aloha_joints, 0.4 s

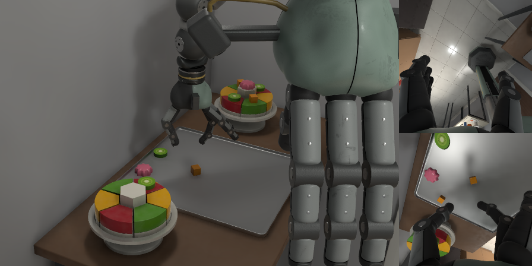R joints 91 62 -123 95 -57 -2 -66, 473 -422 121, 0 0 -100, -99 -14 0, 46, tips 0 -33 145, 23 102 129, 0 31 146, -23 102 129. L joints -11 137 23 116 -71 43 -132, 429 358 515, 0 0 -100, 0 -100 0, 126, tips 0 76 145, 23 -74 147, 0 -74 147, -23 -74 147. Torso joints 863. Base. Camera 542 699 741, -7 -88 -47, -100 6 4
[-0.184, 2.388, 0.402, 2.031, -1.243, 0.754, -2.300, 1.00, 0.000, 0.076, 0.145, 0.023, -0.074, 0.147, 0.000, -0.074, 0.147, -0.023, -0.074, 0.147, 1.589, 1.078, -2.152, 1.657, -1.003, -0.041, -1.146, 0.36, 0.000, -0.033, 0.145, 0.023, 0.102, 0.129, 0.000, 0.031, 0.146, -0.023, 0.102, 0.129, 0.863, 0.000, 0.000, 0.000]

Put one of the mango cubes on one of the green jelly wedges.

[-0.184, 2.388, 0.402, 2.030, -1.243, 0.754, -2.302, 1.00, 0.000, 0.076, 0.145, 0.023, -0.074, 0.147, 0.000, -0.074, 0.147, -0.023, -0.074, 0.147, 1.407, 1.100, -2.106, 1.542, -0.890, -0.053, -1.455, 0.36, 0.000, -0.032, 0.145, 0.023, 0.102, 0.130, 0.000, 0.030, 0.146, -0.023, 0.102, 0.130, 0.863, 0.000, 0.000, 0.000]
